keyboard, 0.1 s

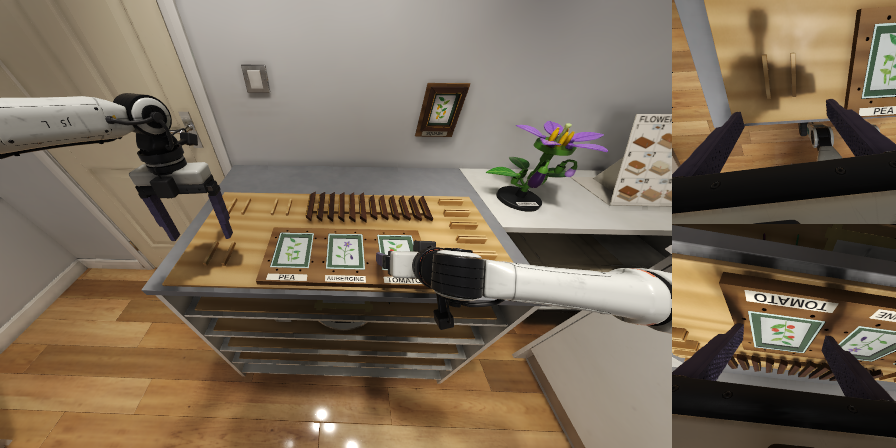R 170 451 356, 1 73 68, -100 -1 3, 110. L -321 380 375, 1 100 -10, 100 0 6, 115. Base. Head 3 43. Camera 502, 0 68 73, 100 0 0

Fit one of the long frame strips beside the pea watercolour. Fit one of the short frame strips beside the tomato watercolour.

R> d5 r9 w2 k2 x40 L> d20 f2 w3 x40
